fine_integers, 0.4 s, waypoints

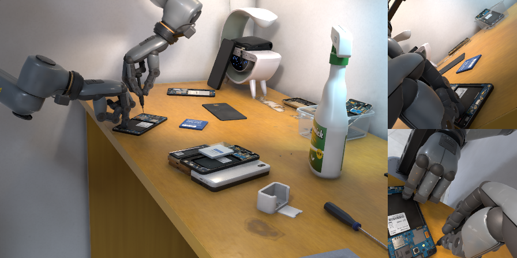R 544 -107 69, 1 0 -100, -86 50 -1, 0, tips 17 38 123, 24 53 124, 6 56 124, -14 43 56. L 465 -154 16, 46 -13 -88, -85 23 -48, 0, tips 23 -44 81, 23 -38 119, 6 -44 75, -13 -40 67. Base. Camera -174 -1048 377, 65 68 -32, 73 -68 4
54421,-10687,6894,-15597,27176,-26,0,1681,3843,12264,2404,5301,12380,560,5559,12427,-1358,4308,5626,46472,-15407,1616,-16944,22093,-5715,0,2349,-4397,8063,2276,-3810,11906,560,-4371,7505,-1313,-4047,6662,0,0,0

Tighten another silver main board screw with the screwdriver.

54447,-10456,6242,-15599,27183,-18,0,1781,6007,11378,2402,4677,12169,560,3866,11436,-1350,4316,5628,46518,-15229,900,-16937,22106,-5582,0,2345,-4386,7993,2282,-3480,11725,560,-4357,7559,-1309,-4047,6651,-2,-4,-1
